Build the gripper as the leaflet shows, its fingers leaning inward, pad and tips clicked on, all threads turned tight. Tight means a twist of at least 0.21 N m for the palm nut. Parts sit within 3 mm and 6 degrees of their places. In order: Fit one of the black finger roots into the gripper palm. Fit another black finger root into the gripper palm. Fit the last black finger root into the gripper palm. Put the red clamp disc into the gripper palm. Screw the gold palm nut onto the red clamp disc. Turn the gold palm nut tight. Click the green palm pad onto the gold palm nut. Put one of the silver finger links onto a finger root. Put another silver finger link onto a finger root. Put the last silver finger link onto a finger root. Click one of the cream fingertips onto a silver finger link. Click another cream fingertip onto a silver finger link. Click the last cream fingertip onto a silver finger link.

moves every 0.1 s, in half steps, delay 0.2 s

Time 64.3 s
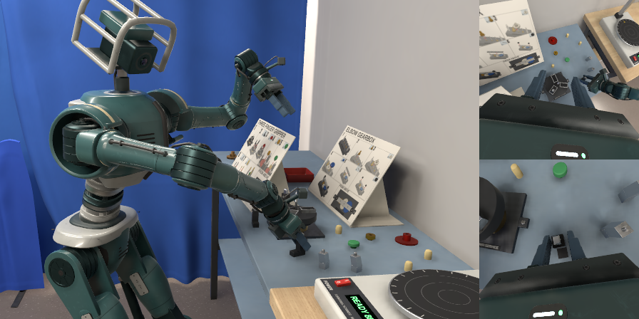C513 R547636575556577530547500412032e475564503 L538553632563571469455500411050e495566703

R500500500
hold
hold
hold
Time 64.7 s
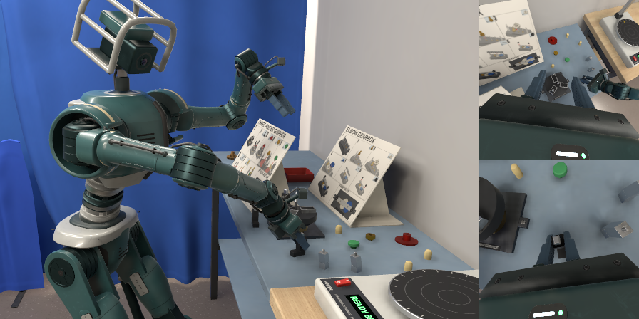C513 R547636575556577530548500412019e475564503 L538553632563571469455500411050e495566703

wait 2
R500468500500508500500
R500432497500516500500e498460494 Le500498500
R500406493500526500500e499442498
R496398491500534500500 L500500500499500498500
R489394488500538500500
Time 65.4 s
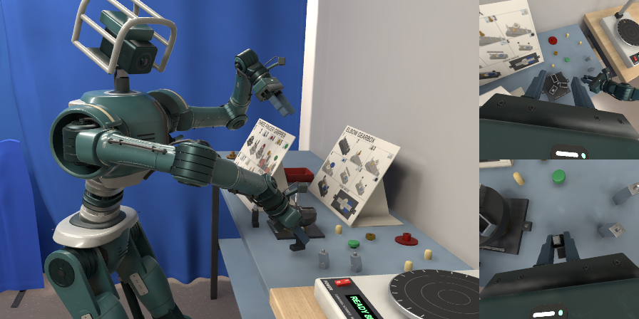C513 R547630574558577527543500410019e475560503 L538553632563571469455500411050e495565703

R481396485500538500500
R469402479500538500500e488436501
R458406474500538500500e484436499
R451412472498538501500e482438499
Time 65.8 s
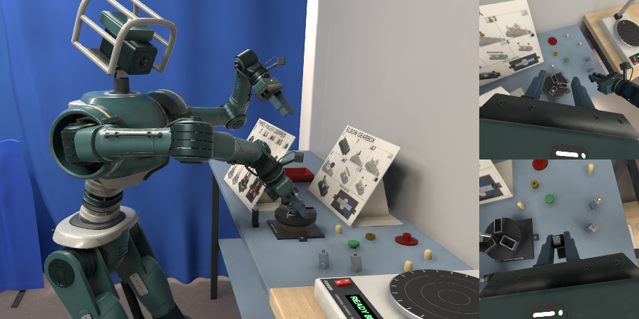C513 R544609572563577512519500402019e473548502 L539553632563570468455500411050e494566703

R448420472498536501500e480444500
R459434476500530500500
R472450483500522500500
R486472491498512501500
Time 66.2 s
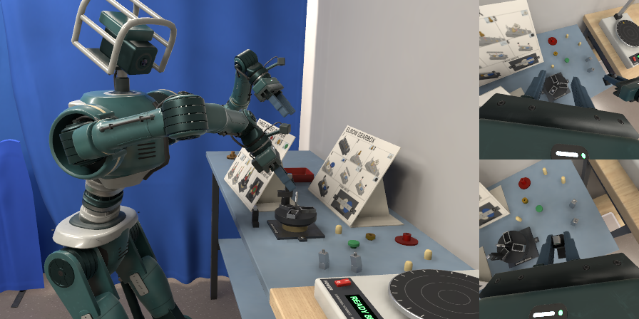C513 R534590567564577495492500400019e469536502 L538553632563570468455500411050e494566704

hold
hold
hold
hold
